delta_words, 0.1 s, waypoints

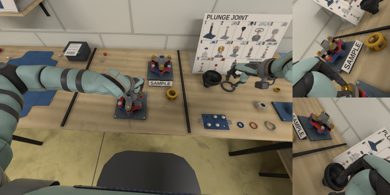R 345 378 302, 0 100 0, -28 0 96, 12, tips 13 22 105, 13 57 105, 5 37 62. L -34 447 302, 3 100 5, -48 6 -88, 3, tips 12 -29 104, 13 -52 105, 6 -38 53. Base. Camera 541, -1 86 52, 100 1 0

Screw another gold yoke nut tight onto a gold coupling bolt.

R right 2 ccw 1t501500500i499499500m500500500 L away 2 tipaway 0 close 3t501501500i500500500m500500500 B500500500
